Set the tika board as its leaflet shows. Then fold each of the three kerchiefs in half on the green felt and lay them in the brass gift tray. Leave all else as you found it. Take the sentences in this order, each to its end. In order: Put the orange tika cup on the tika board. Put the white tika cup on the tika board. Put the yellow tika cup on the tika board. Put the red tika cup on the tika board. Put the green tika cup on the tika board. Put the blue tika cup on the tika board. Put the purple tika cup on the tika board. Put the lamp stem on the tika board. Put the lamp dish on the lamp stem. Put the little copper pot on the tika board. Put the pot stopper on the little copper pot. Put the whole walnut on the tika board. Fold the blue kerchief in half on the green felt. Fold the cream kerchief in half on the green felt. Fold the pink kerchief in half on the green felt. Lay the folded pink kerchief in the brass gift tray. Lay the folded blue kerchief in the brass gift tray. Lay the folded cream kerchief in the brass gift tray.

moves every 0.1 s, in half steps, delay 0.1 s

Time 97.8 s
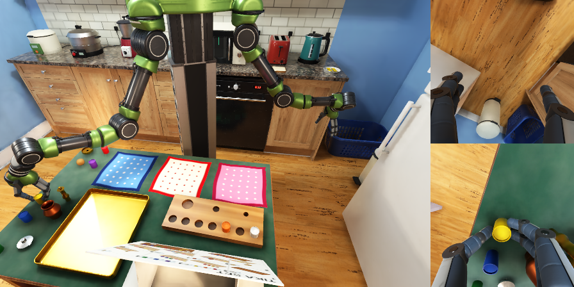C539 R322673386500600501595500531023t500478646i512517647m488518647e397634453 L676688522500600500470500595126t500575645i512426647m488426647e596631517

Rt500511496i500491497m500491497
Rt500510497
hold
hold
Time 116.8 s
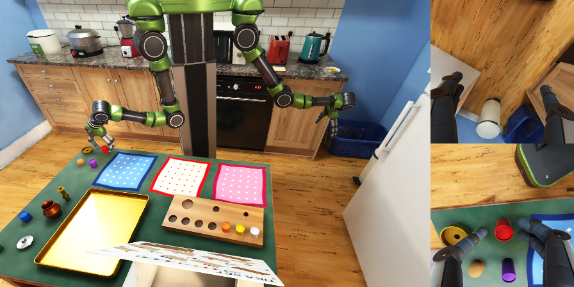C539 R358673462500600500599500483051t500465645i512534647m488534647e446649496 L676689522500600500470500595126t500575645i512426647m488426647e596630516

Rt500505500i500495500m500495500
Rt500505500i500495500m500495500
Rt500505500i500495500m500495500
Rt500505500i500495500m500495500
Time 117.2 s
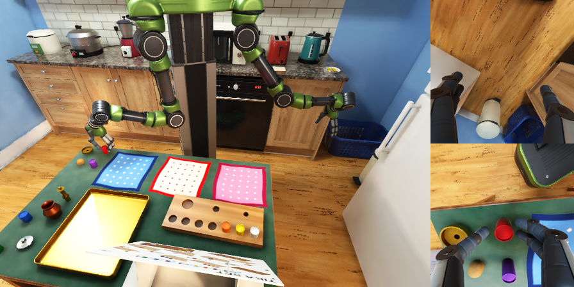C539 R358674462500600500599500483042t500470645i512529647m488529647e446649496 L676689522500600500470500595126t500575645i512426647m488426647e596630516

Rt500505500i500495500m500495500
Rt500505500i500495500m500495500
Rt500505500i500495500m500495500
Rt500505500i500495500m500495500
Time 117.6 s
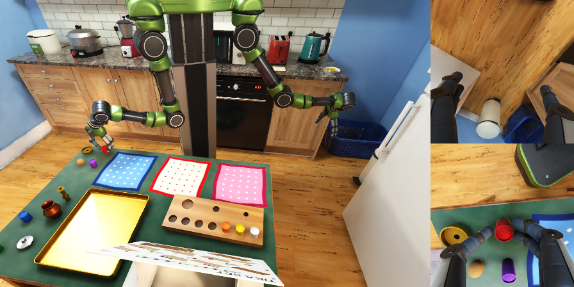C539 R358674462500600500599500483032t500475645i512524647m488524647e446649496 L676689522500600500470500595126t500575645i512426647m488426647e596630516

Rt500505500i500495500m500495500
Rt500505500i500495500m500495500
Rt500501500i500499500m500499500
Rt500507497i500495498m500495498
Rt500513494i500490496m500490496
